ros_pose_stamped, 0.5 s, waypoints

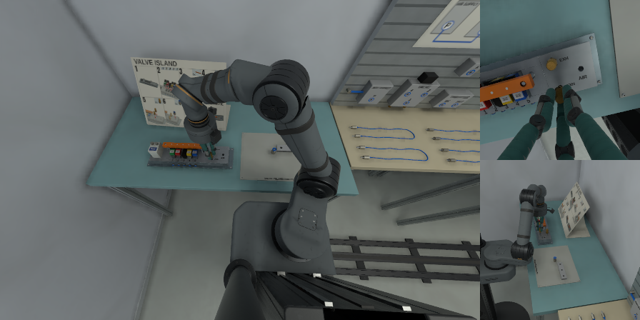R 353 313 74, 0 0 -100, 45 -89 0, 15. Base. Camera 6 172 645, 49 2 -87, 4 -100 0
pose: {position: {x: 0.3533, y: 0.3126, z: 0.0735}, orientation: {x: 0.973, y: 0.232, z: -0.001, w: 0.002}}
gripper: {position: 0.0152}
base: {forward: 0.0000, left: 0.0000, turn_left: 0.000}

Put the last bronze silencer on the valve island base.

pose: {position: {x: 0.3513, y: 0.3125, z: 0.0675}, orientation: {x: 0.973, y: 0.231, z: -0.001, w: 0.001}}
gripper: {position: 0.0105}
base: {forward: 0.0000, left: -0.0004, turn_left: 0.000}
